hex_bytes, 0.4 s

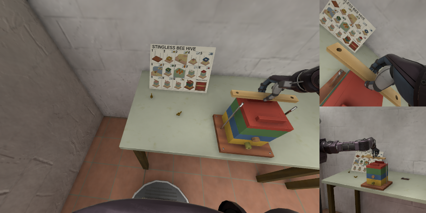R 410 357 327, -1 100 0, 13 0 99, 25, tips 13 20 105, 20 57 105, 6 57 106, -8 35 48, -18 34 44. Base. Camera 645, 0 80 60, 100 0 0

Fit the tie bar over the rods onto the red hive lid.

68D7468827F97FA7E1DFD800800800800800800800800800800800800800800800800800800
